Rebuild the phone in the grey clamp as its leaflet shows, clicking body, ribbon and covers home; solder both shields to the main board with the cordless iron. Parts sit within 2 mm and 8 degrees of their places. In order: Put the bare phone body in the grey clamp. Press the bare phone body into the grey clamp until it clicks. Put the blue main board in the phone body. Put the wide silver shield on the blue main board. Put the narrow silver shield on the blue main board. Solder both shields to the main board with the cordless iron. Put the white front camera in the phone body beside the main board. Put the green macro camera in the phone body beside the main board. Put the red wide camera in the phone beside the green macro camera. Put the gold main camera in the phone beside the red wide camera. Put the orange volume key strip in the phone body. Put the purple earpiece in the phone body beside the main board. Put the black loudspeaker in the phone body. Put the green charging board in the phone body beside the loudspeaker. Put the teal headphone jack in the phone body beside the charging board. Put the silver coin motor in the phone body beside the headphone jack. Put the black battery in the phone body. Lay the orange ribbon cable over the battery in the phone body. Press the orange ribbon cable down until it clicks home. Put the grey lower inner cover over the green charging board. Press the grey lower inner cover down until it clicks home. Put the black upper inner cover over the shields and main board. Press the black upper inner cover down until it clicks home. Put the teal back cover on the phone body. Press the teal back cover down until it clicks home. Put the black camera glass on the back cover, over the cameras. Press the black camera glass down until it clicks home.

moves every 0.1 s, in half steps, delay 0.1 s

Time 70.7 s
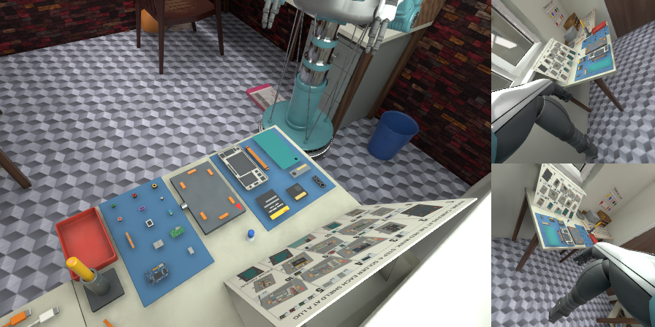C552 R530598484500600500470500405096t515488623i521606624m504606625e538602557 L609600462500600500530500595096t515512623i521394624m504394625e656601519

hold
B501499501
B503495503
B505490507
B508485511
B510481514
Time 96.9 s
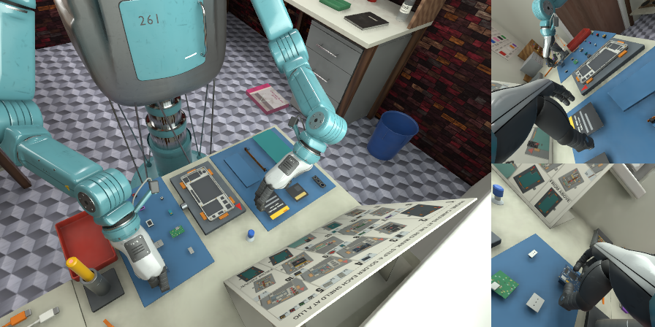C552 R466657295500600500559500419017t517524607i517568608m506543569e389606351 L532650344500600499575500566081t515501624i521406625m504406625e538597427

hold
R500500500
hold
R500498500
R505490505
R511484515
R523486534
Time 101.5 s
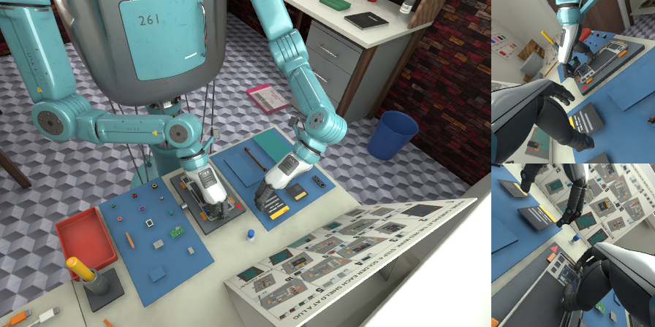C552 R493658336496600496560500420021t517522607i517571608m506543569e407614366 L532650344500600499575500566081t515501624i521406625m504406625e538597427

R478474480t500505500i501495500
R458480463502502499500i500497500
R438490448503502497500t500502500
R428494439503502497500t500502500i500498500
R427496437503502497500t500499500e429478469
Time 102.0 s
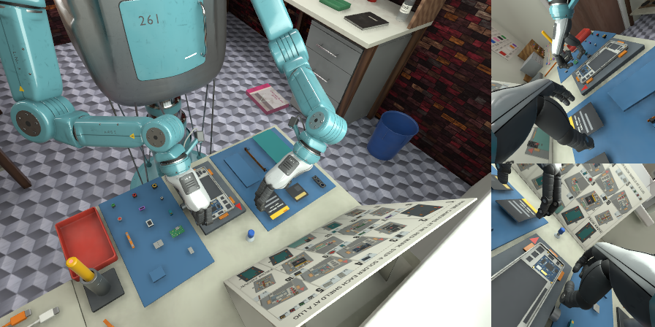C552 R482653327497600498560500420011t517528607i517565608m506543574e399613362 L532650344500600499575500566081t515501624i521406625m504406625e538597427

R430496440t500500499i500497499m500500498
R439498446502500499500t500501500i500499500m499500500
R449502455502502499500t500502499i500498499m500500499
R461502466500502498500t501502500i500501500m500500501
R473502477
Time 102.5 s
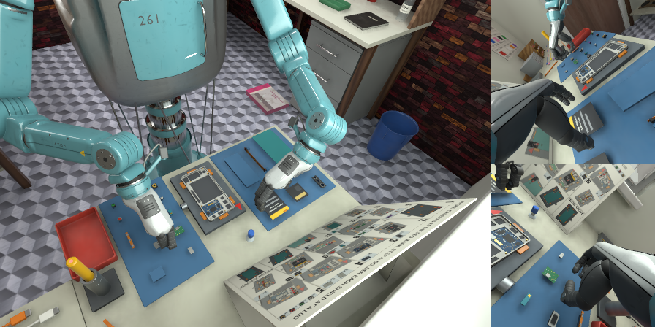C552 R466653313499600500559500419009t517529606i518563607m506543573e383607356 L532650344500600499575500566081t515501624i521406625m504406625e538597427

R482502488
R493502494
hold
hold
R500500500
hold
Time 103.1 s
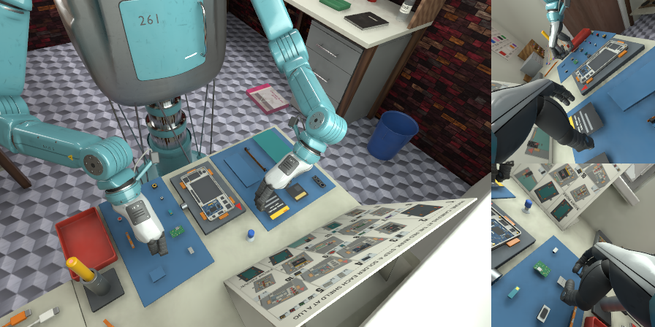C552 R463653311500600500558500419009t518530606i518564608m506543574e380605355 L532650344500600499575500566081t515501624i521406625m504406625e538597427

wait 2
R500512500502498500500
R500524500
R500530500
R500530500
R500522502
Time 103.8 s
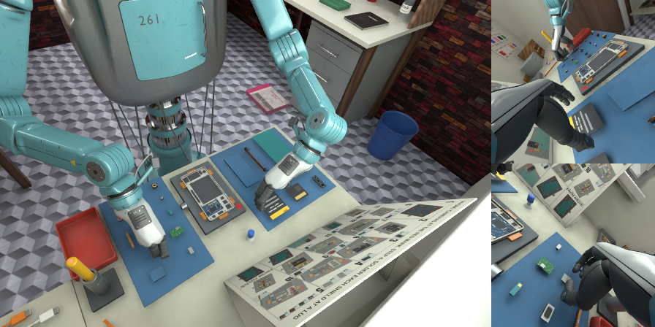C552 R463658311499600501559501419009t518530606i518564608m506543574e380606356 L532650344500600499575500566081t515501624i521406625m504406625e538597427

R500514500
R500508500
hold
hold
Rt499502500i500497500
Rt499505500i500495500
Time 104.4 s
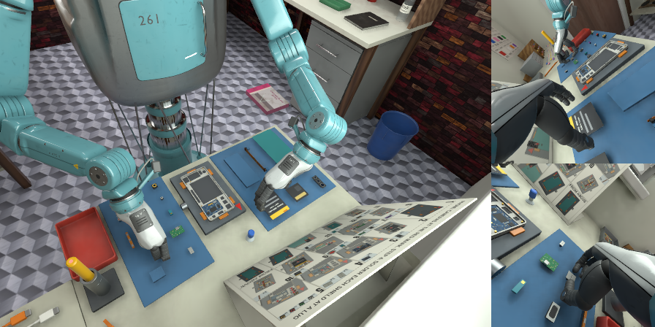C552 R463661311500600500559501419009t518530606i518564608m506543574e381607357 L532650344500600499575500566081t515501624i521406625m504406625e538597427

Rt500504500
Rt500503500i500495500
Rt500499500i500499500
Rt500500499i500498499m500500499
Rm500500497
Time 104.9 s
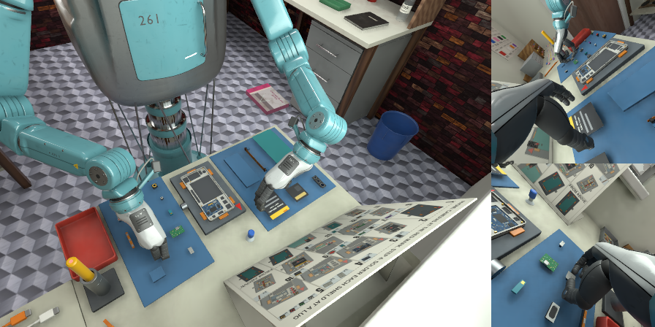C552 R463661311500600500559501419004t517533607i518560608m506543574e381607357 L532650344500600499575500566081t515501624i521406625m504406625e538597427

Rt501502499i501497499
Rm500500497
R500494500m500500497
R500490500t500502499
R500484498
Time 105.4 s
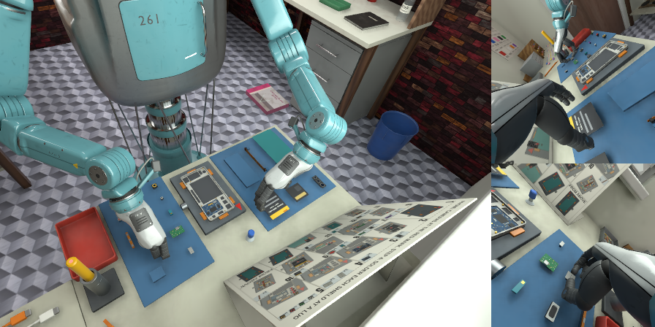C552 R463660311499600500559501419004t518533607i519559608m506543570e380607357 L532650344500600499575500566081t515501624i521406625m504406625e538597427

R500480500
R500480500
R500484500
hold
hold
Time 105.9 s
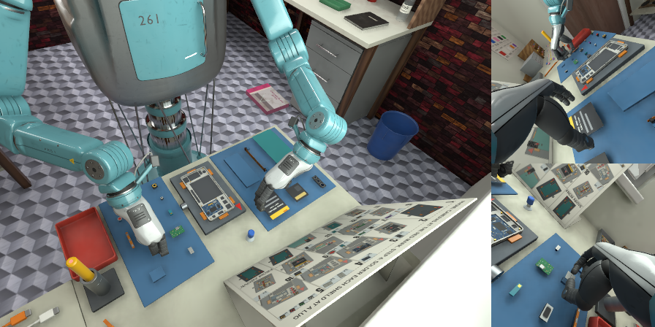C552 R463656311500600500559501419004t518533606i519559608m506543569e380606356 L532650344500600499575500566081t515501624i521406625m504406625e538597427

R500500500
hold
R502498500
R507492506500500498500
R516484512
R531488524
R547494536
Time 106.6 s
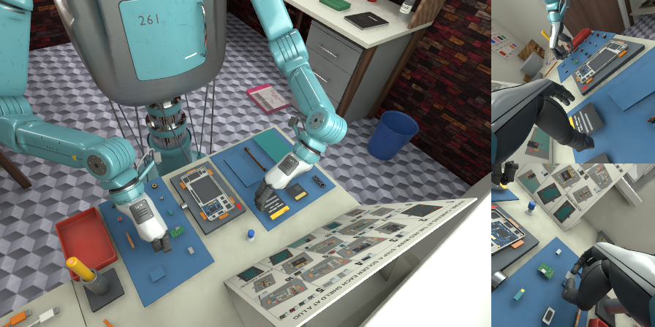C552 R465653313500600500559500419004t518533606i519559608m506543569e381606356 L531650344500600499575500566081t515501624i521406625m504406625e538597427

R559498547e549518512
R567498553e556518516
R569500556e561518521
R567500553
R561500548498498500500
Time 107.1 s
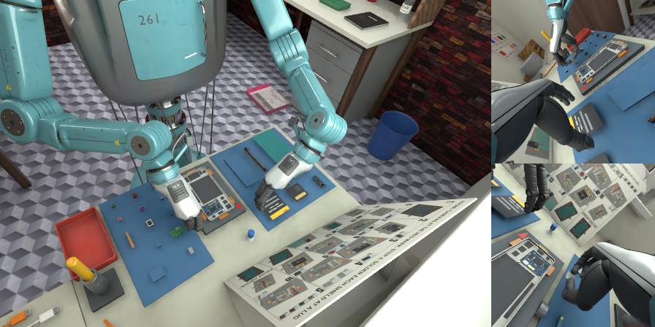C552 R482653326500600501559500419004t518533606i519559608m506543569e394611360 L532650344500600499575500566081t515501624i521406625m504406625e538596427

R552502541
R538508532
R526516521
R514520512
R505516505
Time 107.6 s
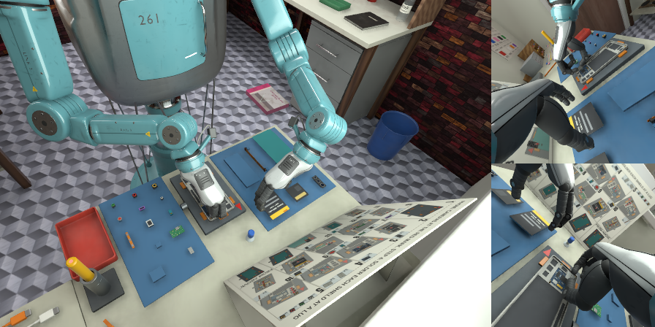C552 R493655335500600500560500420004t518533606i519559608m506543569e405613365 L532650344500600499575500566081t515501624i521406625m504406625e538596427

R500510500
hold
hold
hold
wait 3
R498502501501502494500
